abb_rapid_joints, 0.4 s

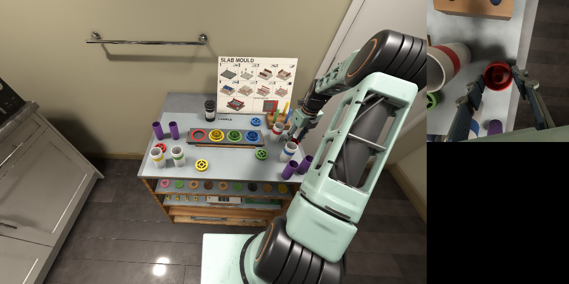R joints 32 48 10 86 -11 47 -36, 540 -242 48, -1 0 -100, 32 -95 0, 56. Torso joints 394. Base. Camera -4 136 686, 64 1 -77, 2 -100 0
MoveAbsJ [32.0,48.3,10.1,85.9,-10.7,47.1,-36.5], vmax, fine, tool0;
g_MoveTo 56.2;
Set_torso [394.4];
Set_base [0.0,0.0,0.0];

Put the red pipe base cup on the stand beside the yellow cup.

MoveAbsJ [32.4,44.9,10.6,85.7,-10.1,50.6,-36.9], vmax, fine, tool0;
g_MoveTo 53.6;
Set_base [0.0,0.1,0.0];
